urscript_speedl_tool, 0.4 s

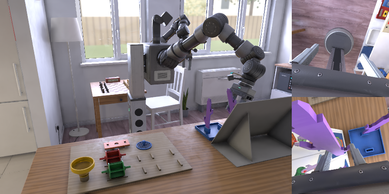R 402 369 929, -42 90 -12, -27 0 96, 48. L 324 297 1706, 0 100 0, 21 0 -98, 110. Base. Camera 1384, -1 30 95, 100 2 0

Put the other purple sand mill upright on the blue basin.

speedl(in_tool([-0.110, 0.144, -0.041, -0.01, 0.52, 0.01]), a=5) # right
rq_move(179) # right
speedl(in_tool([0.000, 0.000, 0.000, 0.00, 0.00, 0.00]), a=5) # left
rq_move(0) # left
set_base([0.000, 0.000, 0.000])
